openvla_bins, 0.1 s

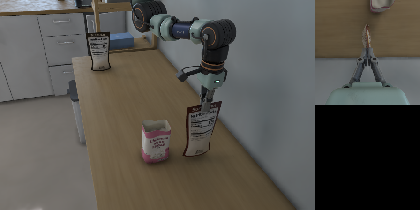R 149 4 797, -4 82 57, -35 -55 76, 2. Base. Camera 689, 5 -81 -58

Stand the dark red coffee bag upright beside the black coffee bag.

118 118 141 128 128 128 0 128 128 128
